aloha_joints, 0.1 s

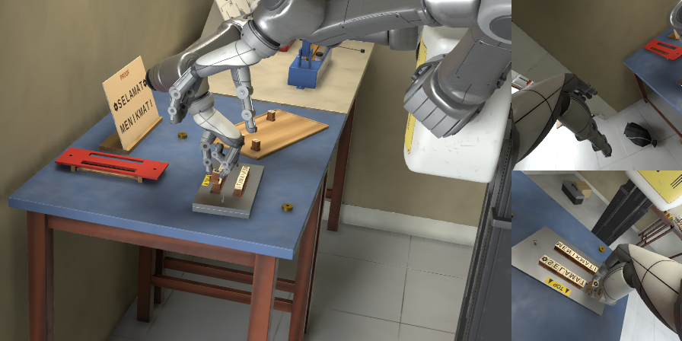R joints 83 23 -85 71 -66 92 56, 521 28 73, 13 1 -99, -99 -8 -13, 3, tips 16 37 134, 18 64 135, 7 48 68, -11 47 60. L joints 34 134 -27 144 94 -40 53, 445 401 332, 0 0 -100, -100 0 0, 104, tips 9 10 133, 25 -112 135, 6 -113 135, -11 -113 131. Torso joints 679. Base. Camera 152 1683 815, 15 -90 -40, -97 -21 9
[0.590, 2.333, -0.469, 2.511, 1.642, -0.704, 0.925, 1.00, 0.009, 0.010, 0.133, 0.025, -0.112, 0.135, 0.006, -0.113, 0.135, -0.011, -0.113, 0.131, 1.449, 0.409, -1.489, 1.233, -1.144, 1.601, 0.979, 0.03, 0.016, 0.037, 0.134, 0.018, 0.064, 0.135, 0.007, 0.048, 0.068, -0.011, 0.047, 0.060, 0.679, 0.000, 0.000, 0.000]

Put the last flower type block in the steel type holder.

[0.589, 2.333, -0.467, 2.510, 1.642, -0.705, 0.925, 1.00, 0.009, 0.010, 0.133, 0.025, -0.112, 0.135, 0.006, -0.113, 0.135, -0.011, -0.113, 0.131, 1.425, 0.399, -1.489, 1.196, -1.128, 1.601, 0.976, 0.00, 0.018, 0.053, 0.128, 0.020, 0.048, 0.129, 0.007, 0.048, 0.068, -0.011, 0.047, 0.060, 0.679, 0.000, 0.000, 0.000]
